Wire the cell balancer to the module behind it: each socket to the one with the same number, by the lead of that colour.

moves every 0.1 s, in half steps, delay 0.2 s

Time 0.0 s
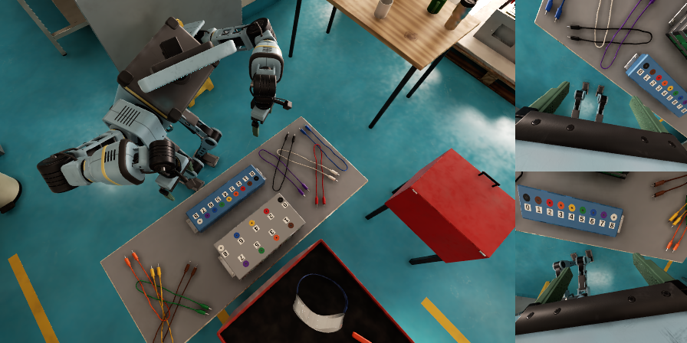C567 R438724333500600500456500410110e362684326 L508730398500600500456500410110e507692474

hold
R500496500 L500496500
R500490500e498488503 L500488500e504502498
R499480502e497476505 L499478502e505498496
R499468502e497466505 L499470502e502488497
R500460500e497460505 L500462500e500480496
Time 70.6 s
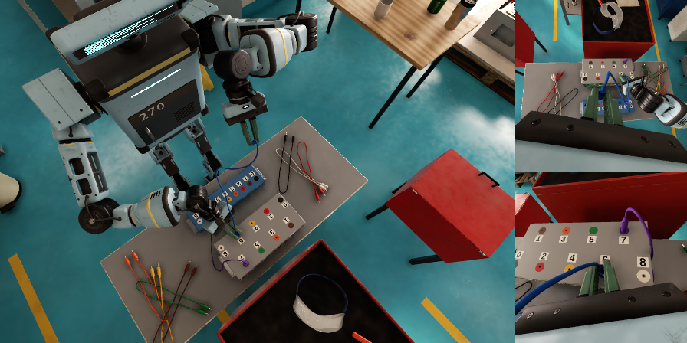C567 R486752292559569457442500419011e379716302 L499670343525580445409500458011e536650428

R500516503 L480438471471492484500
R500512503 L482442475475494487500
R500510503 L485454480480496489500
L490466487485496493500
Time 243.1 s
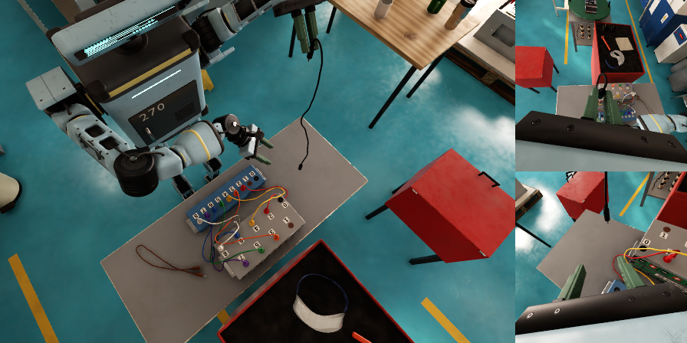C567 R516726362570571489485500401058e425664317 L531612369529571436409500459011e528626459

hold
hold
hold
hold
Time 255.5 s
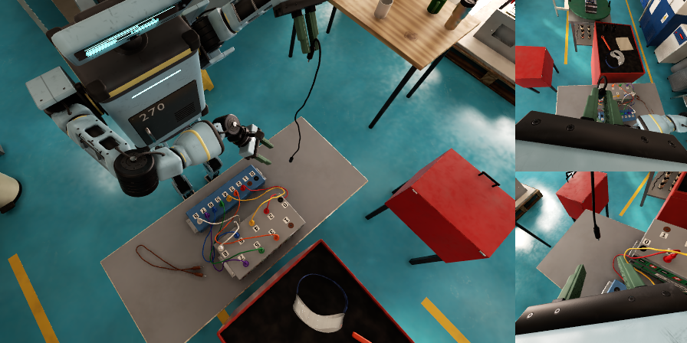C567 R516727362570571489485500401058e425664317 L531612369529571436409500459011e528626459

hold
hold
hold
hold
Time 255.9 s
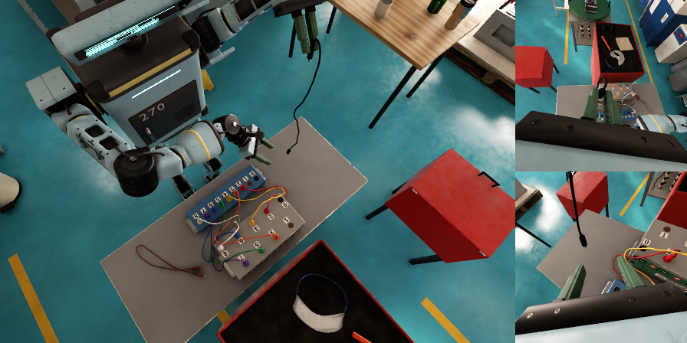C567 R516727362570571489485500401058e425664317 L531612369529571436409500459011e528626459

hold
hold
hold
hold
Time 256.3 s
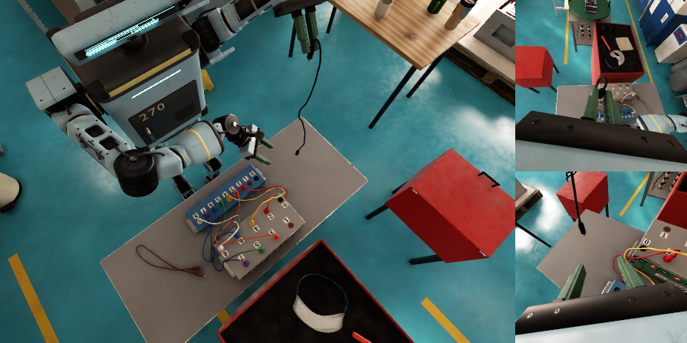C567 R516727362570571489485500401058e425664317 L531612369529571436409500459011e528626459

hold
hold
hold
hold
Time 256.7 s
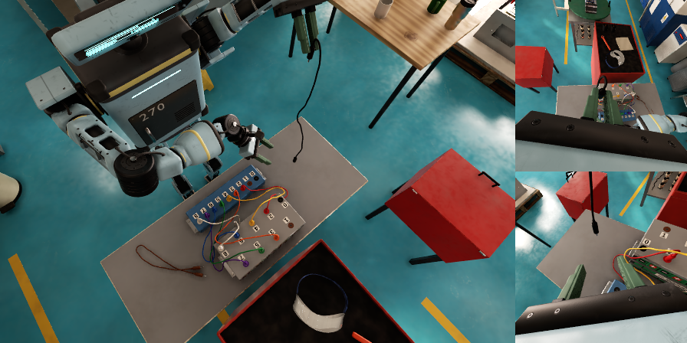C567 R516727362570571489485500401058e425664317 L531612369529571436409500459011e528626459

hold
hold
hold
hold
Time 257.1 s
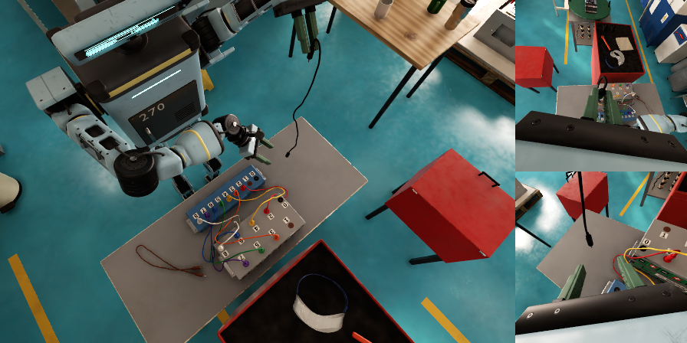C567 R516727362570571489485500401058e425664317 L531612369529571436409500459011e528626459

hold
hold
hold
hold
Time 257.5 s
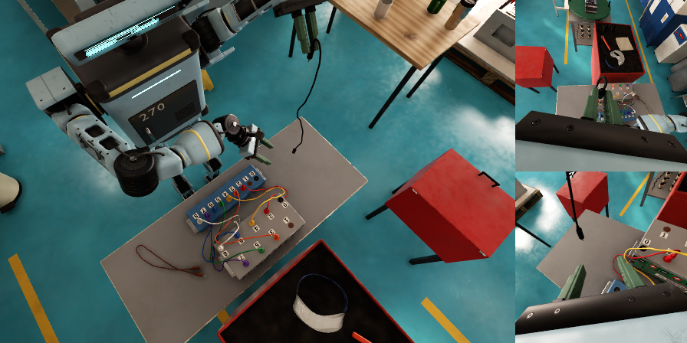C567 R516727362570571489485500401058e425664317 L531612369529571436409500459011e528626459

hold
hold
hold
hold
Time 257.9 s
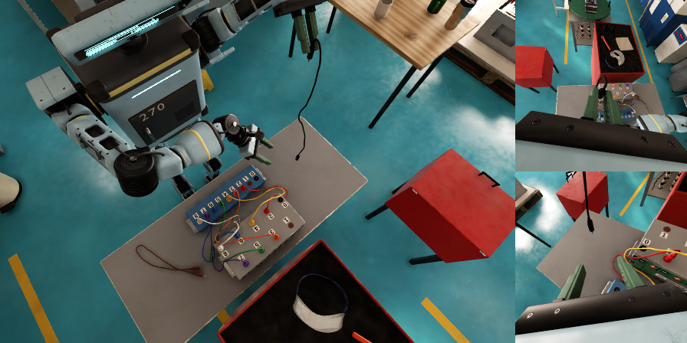C567 R516727362570571489485500401058e425664317 L531612369529571436409500459011e528626459

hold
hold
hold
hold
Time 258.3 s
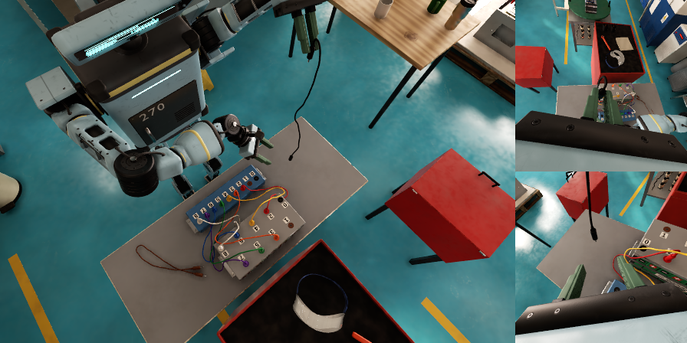C567 R516727362570571489485500401058e425664317 L531612369529571436409500459011e528626459

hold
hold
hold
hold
